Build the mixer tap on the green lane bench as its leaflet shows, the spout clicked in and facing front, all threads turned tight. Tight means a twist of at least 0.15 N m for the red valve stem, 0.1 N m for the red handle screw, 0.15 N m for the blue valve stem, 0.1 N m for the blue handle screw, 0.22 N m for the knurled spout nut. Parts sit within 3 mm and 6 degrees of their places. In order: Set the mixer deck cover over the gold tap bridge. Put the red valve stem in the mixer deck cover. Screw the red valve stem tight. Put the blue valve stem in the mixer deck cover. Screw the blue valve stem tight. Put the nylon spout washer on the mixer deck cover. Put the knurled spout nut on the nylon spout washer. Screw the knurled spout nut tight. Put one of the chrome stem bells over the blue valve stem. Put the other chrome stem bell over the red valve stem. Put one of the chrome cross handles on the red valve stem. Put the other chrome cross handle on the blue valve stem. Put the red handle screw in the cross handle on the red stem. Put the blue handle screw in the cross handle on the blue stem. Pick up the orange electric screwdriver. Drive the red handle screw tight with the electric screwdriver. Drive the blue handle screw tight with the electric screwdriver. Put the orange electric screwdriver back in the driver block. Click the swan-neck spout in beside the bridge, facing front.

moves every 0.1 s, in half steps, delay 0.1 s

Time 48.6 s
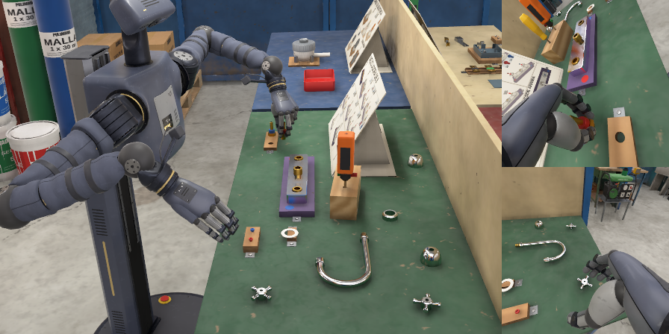C526 R470666531532586539577500437070t515504625i521589625m504589625r487589621l473590609e360653533 L512694717499600501459499591014t515466624i524442625m506433625r490458556l478459551e447631792

L542490463500434497500
L529490461500434497500
L515488459501432499500
L505488455501430499500
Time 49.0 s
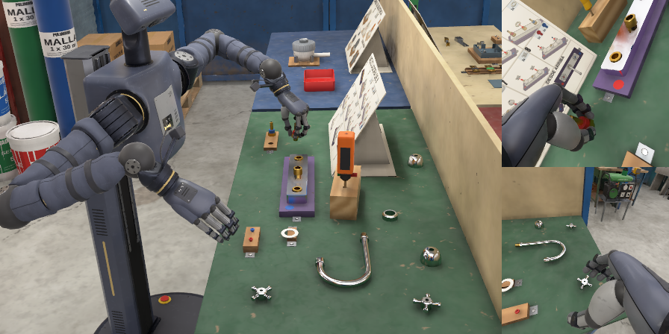C526 R470666531532586539577500437070t515504625i521589625m504589625r487589621l473590609e360653533 L521693709499600500421499561014t515466624i524442625m506433625r490458556l478459551e456634789

L502486452501428499500
L499486452501426499500
L497486452501426499500
L495486451501426499500
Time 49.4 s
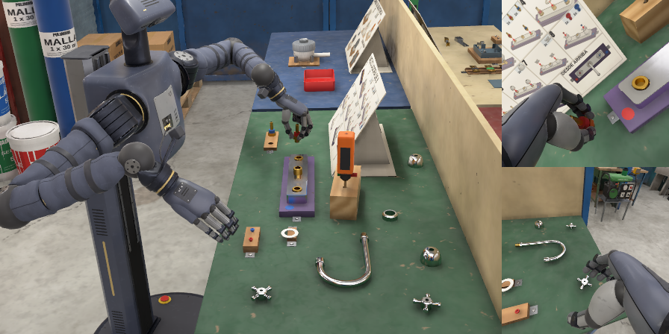C526 R470666531532586539577500437070t515504625i521589625m504589625r487589621l473590609e360653533 L522690699499600500401499513014t515466624i524442625m506433625r490458556l478459551e475642781

L497486452503428500500e615530391
L495486453501430501500e602496390
L495490451501434501500e590440390
L498494448503436503500e579404390
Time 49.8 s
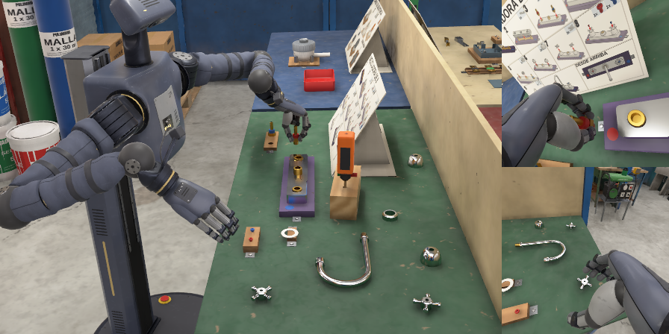C526 R470666531532586539577500437070t515504625i521589625m504589625r487589621l473590609e360654533 L521687689500600498408499461014t515466624i524442625m506433625r490458556l478459551e497647760

Re500498500 L502496449504436501500e561406389
L505502446503440500500e544432389
L505506446500448500500e530456403
L505506458500464500500e517470430
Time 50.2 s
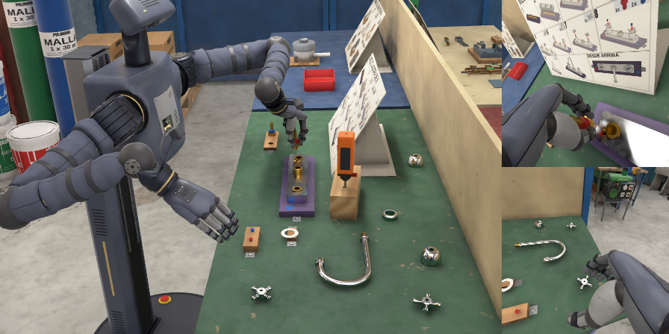C526 R470666531532586539577500437070t515504625i521589625m504589625r487589621l473590609e360654533 L521687677500600500435500424014t515466624i524442625m506433625r490458556l478459551e511630737

L505504474500478500500e509482459
L501502490e504492482
Le500492494
hold
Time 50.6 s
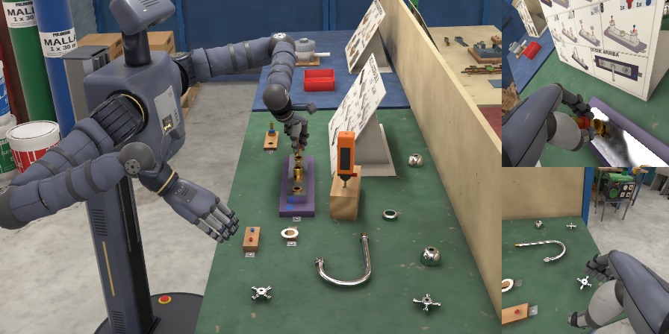C526 R470666531532586539577500437070t515504625i521589625m504589625r487589621l473590609e360653533 L522688671500600500450500413014t515466624i524442625m506433625r490458556l478459551e513625726

hold
L503500500
L506502500e499488499
L503504500e499482496
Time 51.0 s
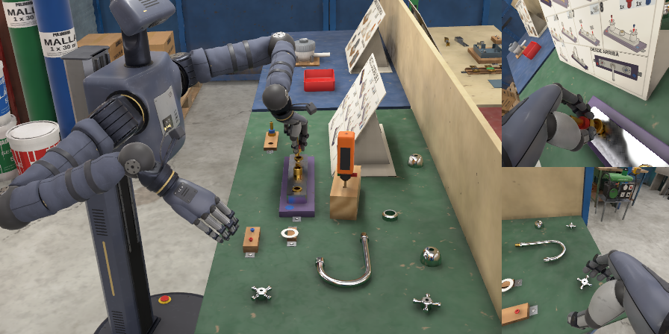C526 R470666531532586539577500437070t515504625i521589625m504589625r487589621l473590609e360654533 L522688671500600500450500413014t515466624i524442625m506433625r490458556l478459551e513625726

L500506500e498484493
L500508500e500492494
L500508500e500492494
L500508500e498486493
